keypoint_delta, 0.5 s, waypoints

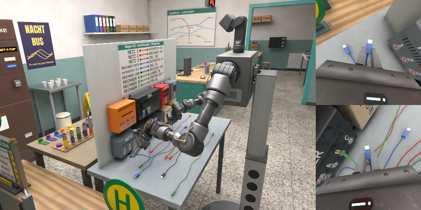R 89 676 1571, -20 79 59, 96 4 27, 15. L -164 680 1113, -58 79 -17, -28 0 96, 15. Base. Camera 1622, -1 32 95, 100 3 0

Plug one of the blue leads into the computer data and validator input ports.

R480494446470501471436500476 L534492492503500524485500550 B500500500
